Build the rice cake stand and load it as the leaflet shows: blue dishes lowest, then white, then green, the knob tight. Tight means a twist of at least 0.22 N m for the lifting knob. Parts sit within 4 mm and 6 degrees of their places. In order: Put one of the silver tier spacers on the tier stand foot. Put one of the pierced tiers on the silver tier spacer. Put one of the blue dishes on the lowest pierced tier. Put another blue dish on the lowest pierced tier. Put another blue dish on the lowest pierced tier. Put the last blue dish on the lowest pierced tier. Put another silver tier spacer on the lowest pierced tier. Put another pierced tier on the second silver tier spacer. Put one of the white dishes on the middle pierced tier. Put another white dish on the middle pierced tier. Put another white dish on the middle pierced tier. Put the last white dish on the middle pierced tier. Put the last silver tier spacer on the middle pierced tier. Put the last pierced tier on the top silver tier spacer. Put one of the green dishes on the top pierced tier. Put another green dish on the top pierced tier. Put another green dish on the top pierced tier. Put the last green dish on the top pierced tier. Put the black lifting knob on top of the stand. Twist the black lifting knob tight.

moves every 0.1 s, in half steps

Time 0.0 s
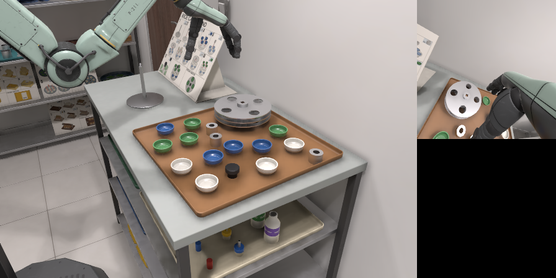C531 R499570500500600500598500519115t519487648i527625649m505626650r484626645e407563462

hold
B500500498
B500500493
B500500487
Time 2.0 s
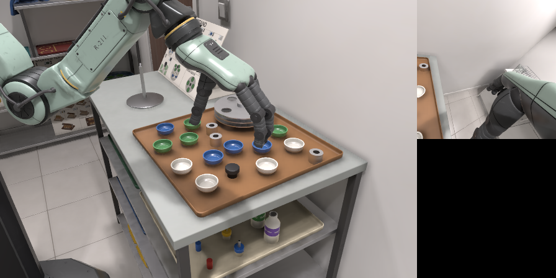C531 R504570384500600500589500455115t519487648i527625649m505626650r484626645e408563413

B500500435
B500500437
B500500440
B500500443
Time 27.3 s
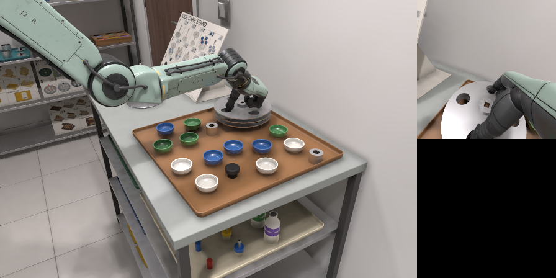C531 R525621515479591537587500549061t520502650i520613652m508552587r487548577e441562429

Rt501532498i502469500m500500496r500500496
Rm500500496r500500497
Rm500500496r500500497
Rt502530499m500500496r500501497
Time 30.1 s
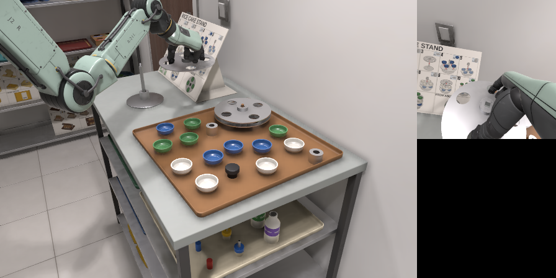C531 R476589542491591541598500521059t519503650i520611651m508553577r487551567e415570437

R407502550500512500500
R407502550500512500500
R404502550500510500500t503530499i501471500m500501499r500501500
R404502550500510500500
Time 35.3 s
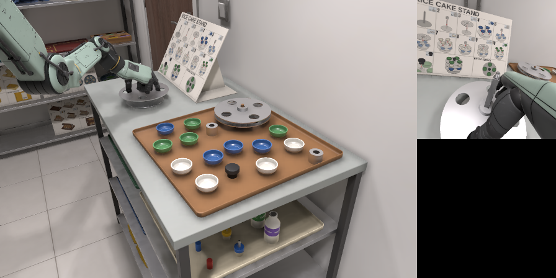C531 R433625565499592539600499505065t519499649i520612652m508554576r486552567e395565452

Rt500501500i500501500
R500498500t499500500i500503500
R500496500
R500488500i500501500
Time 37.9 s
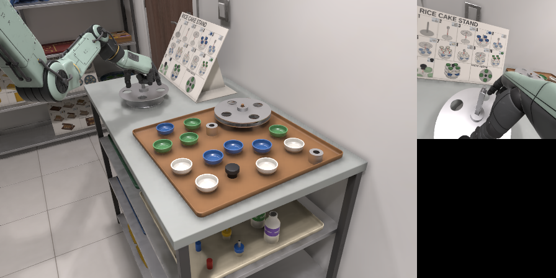C531 R435615559498593537599498510065t519499649i519613651m508552590r487549579e396569445

R536496414491476495500t500501500i500501500
R537500410489472493500t500512501i501490501m500500498r500500498
R537502410488470495500t500500499i500499499m499500500r500500501
R536502411486470496500t500501499i500500499r500500501
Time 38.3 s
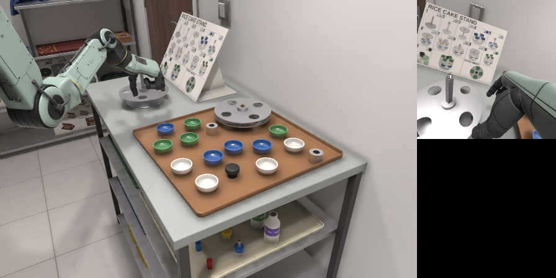C531 R443614539495596529595496531051t520508650i520605651m508552588r487549579e398577427

R536502414488468495500i500503499m500500501r500500501
R536504414488468495500t500508500i500492500m500500499r500500499
R536504411488470495500t501518500i501481500m501500496r500500496
R536504411486472496500t500499500i500501500m500500501r500500501
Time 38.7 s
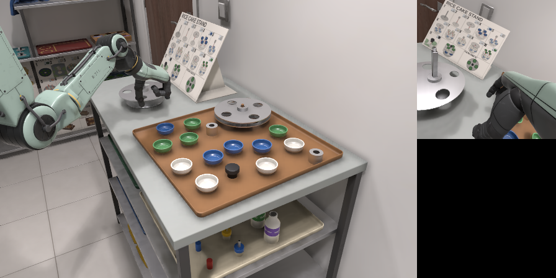C531 R451615519493598518585496553045t520512649i520600650m508552588r487549578e398580412

R534506412486472496500i500507500m500500502r500500501
R532508417489474496500
R527510429492480496500
R522512445495486497500
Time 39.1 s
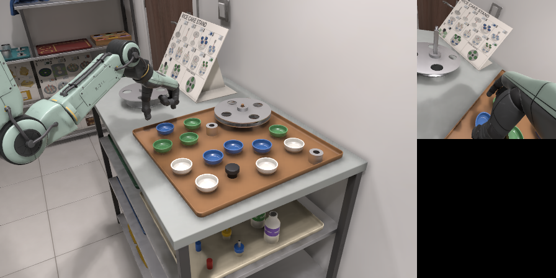C531 R458616501494599509573498568055t520505649i520607650m508552590r487548579e395582402

R515516465495492497500
R508516481496496498500
hold
R502502499
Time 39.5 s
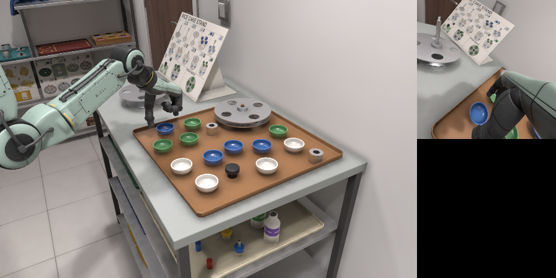C531 R460619495495600507570499571056t519505649i520607650m508552590r487548579e394582400

hold
R500500500
hold
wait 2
R498518501t500504500i500498500
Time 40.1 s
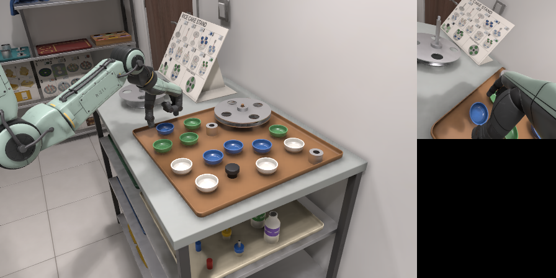C531 R460620495495600507570499571056t519505649i520607650m508552590r487548579e394582400

R498534501498498501500t500508500i500495500
R500538500t500511500i500491500
R501530502t500512500i500490500
R500516500t500511500i500490500
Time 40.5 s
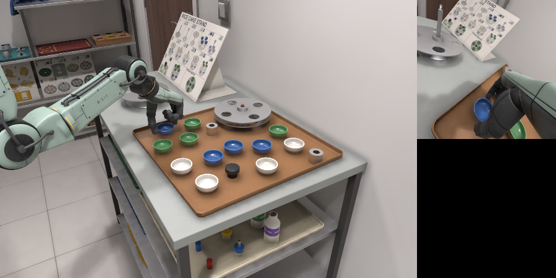C531 R460627496494600506569500572038t519517649i520597650m508552590r487548579e394582400

Rt500509500i500490500
Rt500501500i500497500
R500500500t501505499i501493499m500500497r500500498
Rt501513498i501487498m500499496r500500496
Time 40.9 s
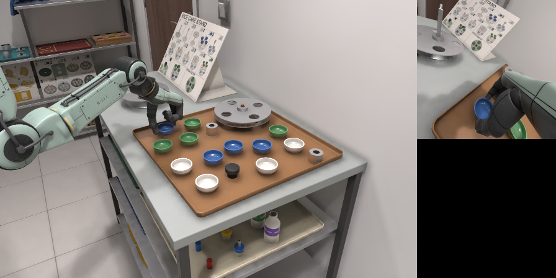C531 R460627495494600506569500572033t520520649i520592650m508552588r487549578e393582400

Rt501517497i502484497
Rm500500496r500500496
Rt501519497i502482497m500500496r500500497
Rm500500496r500500497
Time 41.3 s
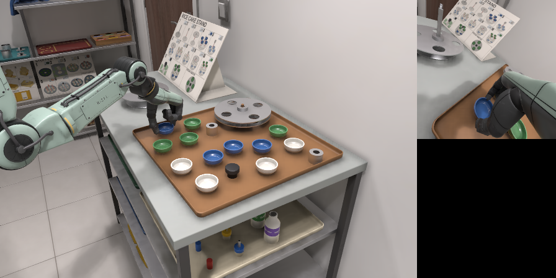C531 R460627495494600506569500572031t520522648i520591650m508552583r487549574e393582400

Rm500500496r500501497
R500496500
R501484504m500500496r500501497
R500470513
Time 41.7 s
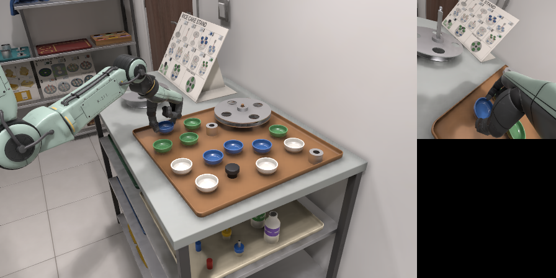C531 R460625496494600506569500572031t520522648i520591650m508552579r487550570e394582400

R500458538m500501497r500501497
R502452566
R504452584500500500500
R504456593m500502499r500501499
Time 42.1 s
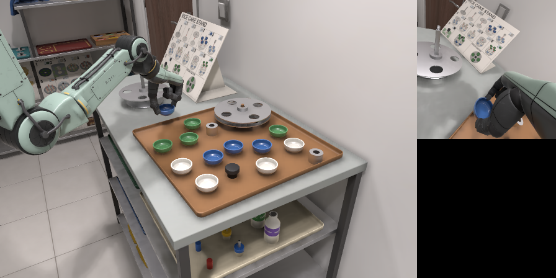C531 R460615511494600506569499572031t520522648i520591650m508553577r487551568e400581410

R503456596
R502456594
R502458594
R503458596
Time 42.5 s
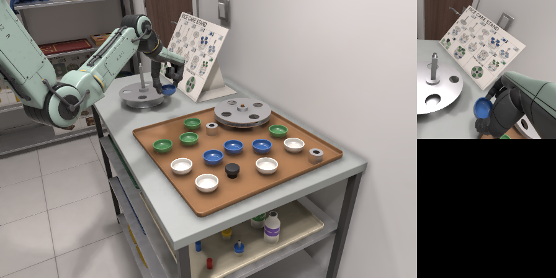C531 R461606532494600506569500572032t520522648i520591650m508554576r486551567e408575429

R503458596
R502458594
R496458593
R491456593
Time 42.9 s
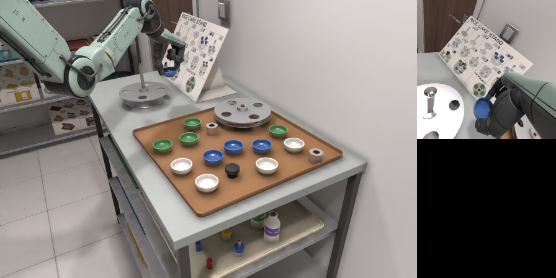C531 R461597553494600506569500572032t520522648i520591650m508554576r486551567e413565447

R480456589
R463456584
R444458574
R429462561
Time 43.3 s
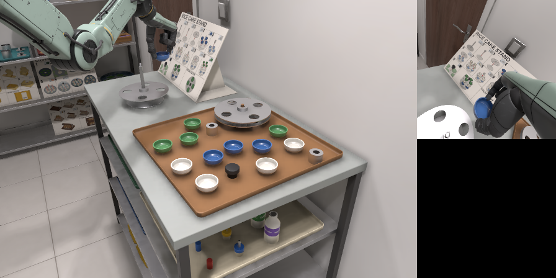C531 R453589569494600506569500572032t520522649i520591650m508554576r486551567e413554462

R418476549
R418492539503500500500
R429522530
R447552523
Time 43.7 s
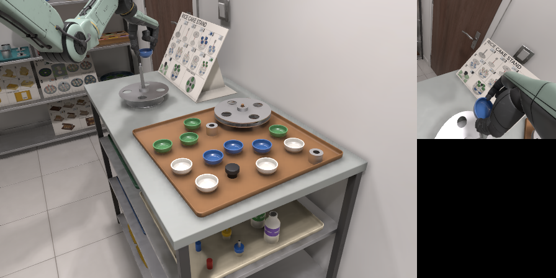C531 R434589579494600507570499572032t520522649i520591650m508554576r486551567e405551468

R467578514
R484590508
R494586502
R499570498
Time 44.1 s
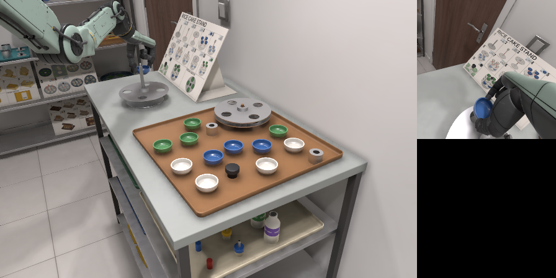C531 R431608581494600506569500572032t520522649i520591650m508554576r487551567e403552468

R502550499
R503532497
R502516499
hold
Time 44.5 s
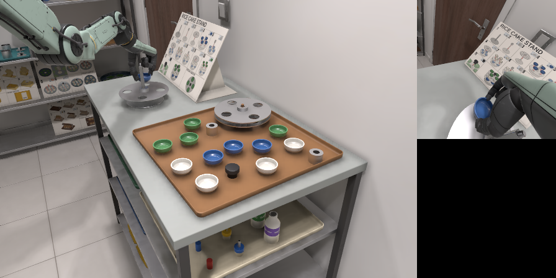C531 R431614581494600507569499572032t520522649i520591650m508554576r487551567e403552467

hold
hold
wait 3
R502510499
R504520499
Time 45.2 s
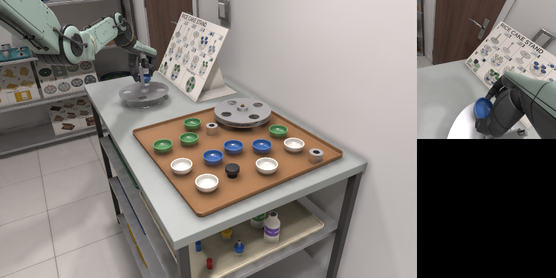C531 R431615581494600507569499572032t520522649i520591650m508554576r486551567e403552467

R503522500
R500514500
R500506500t500518497
hold
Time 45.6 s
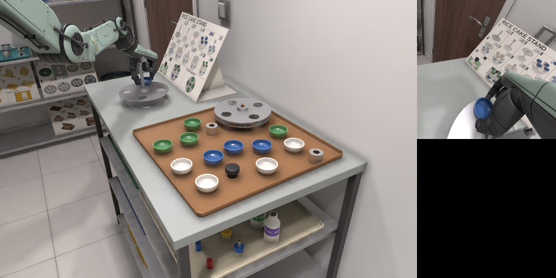C531 R431618581494600507569499572032t519522648i520591650m508554576r487551567e403551468

hold
R500500500t500514498i501486498
R500502500t500505500i500495500
R500502500t501500500i500501500
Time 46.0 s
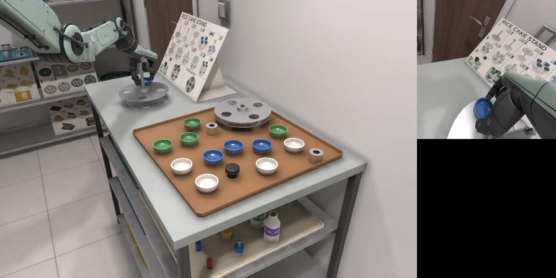C531 R432618581494600507569499572033t519521649i519592650m508554576r486551567e403551468

Rt501499500
Ri501501500
Rt500499500
hold
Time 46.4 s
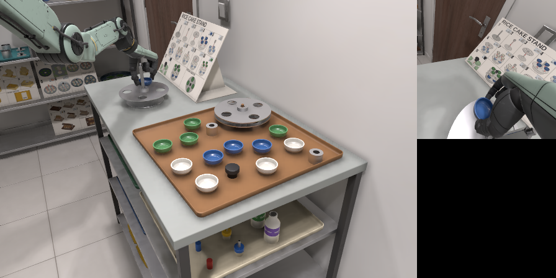C531 R432618581494600507569499572036t519519649i520594650m508554576r486551567e403551468

R500488500t500496500i500504500
R500468500t500492500i500508500m500499506r500498505
R500442500t500490500i499511500m500498509r500497508
R499420498499500498500t500489500i499511500m500498509r500498509
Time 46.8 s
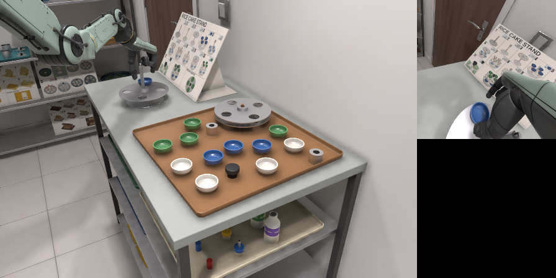C531 R432609581494600507570499572048t519511649i520603650m508553583r487549573e403552467

R503404495t500492500i500507500m500500507r500499507
R511398488m500500505
R523410474497500500500r500500503
R537432457m500500502
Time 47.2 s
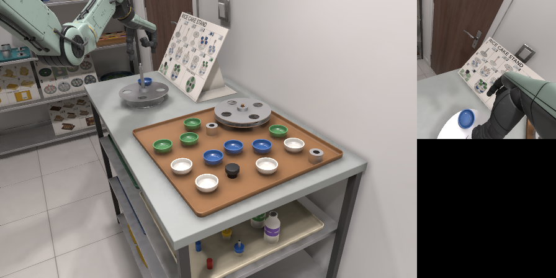C531 R435589577495600507570498572056t519505649i520608650m508552589r487548579e404553466

R553460441497500500500
R565484428
R569506420497500500500
R569520420
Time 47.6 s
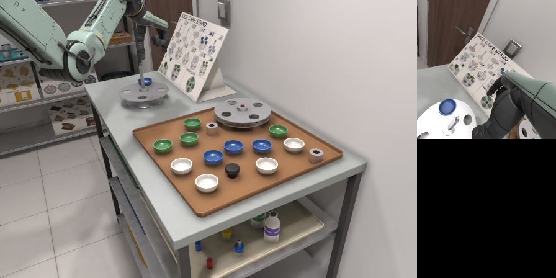C531 R449586561496600506570498572056t519505649i520608650m508553589r487549580e409559457

R570524422496500498500
R570524422
R569524420
R568524421499502498500
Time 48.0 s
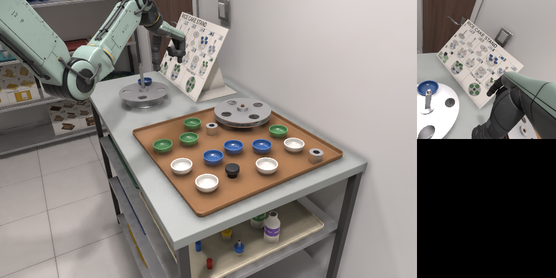C531 R464592544496600505570499572056t519505649i520608650m508553589r487549580e413566445

R569524423
R569522423496500498500
R568522421
R568524421
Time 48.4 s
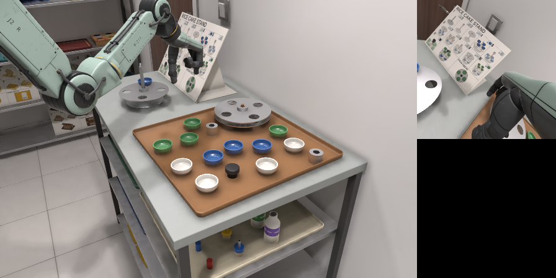C531 R479597526497600504570499572056t519505649i520608650m508553589r487549580e417571435

R569524423499500498500
R568524421
R566522423499502498500
R567522424497502497500
